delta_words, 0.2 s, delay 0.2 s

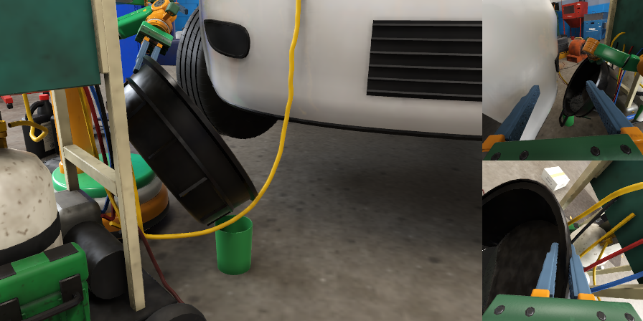R -229 133 975, -12 56 -82, -85 -49 -22, 14. L -227 4 1452, 47 18 -87, -88 -1 -47, 80. Camera 720, 0 34 94, 100 0 0

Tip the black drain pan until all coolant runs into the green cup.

R right 1 up 3 away 1 tipaway 1 tipright 1 close 14 L right 0 tipaway 0
